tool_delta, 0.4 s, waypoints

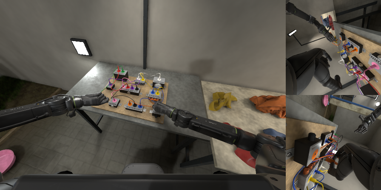R 100 527 365, -7 41 91, -100 -4 -5, 0, tips 14 30 90, 15 48 91, 5 37 52, -9 36 47, -18 35 43. L -230 429 346, 24 44 86, -96 2 26, 31, tips 13 -9 92, 13 -69 92, 6 -37 62, -8 -34 55, -18 -33 50. Base. Head 0 50. Camera 621, 0 77 64, 100 0 0

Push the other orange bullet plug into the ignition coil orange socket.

R500500500500500500499t502516490i503486492m500500500r500499500l500500500 L471534495487508496501t500501500i500500500m500500500r500500499l500500500 B500500500 E499500
